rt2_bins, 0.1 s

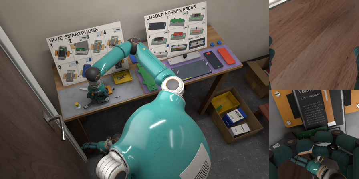R 430 -18 837, 1 0 -100, -67 -75 0, 0, tips 0 -11 129, 12 9 131, -12 4 129. L 313 204 593, 47 52 -71, -80 -8 -59, 126, tips 0 75 145, 12 -74 147, -12 -74 147. Base. Camera -115 340 1903, 34 -42 -84, -77 -63 1

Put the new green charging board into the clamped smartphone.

0 124 126 125 128 128 126 254 128 128 128 128 128 128 128 128 128 128 128 128 128 128 128 0 128 128 128 128 128 128 128 128 128 128 128 128
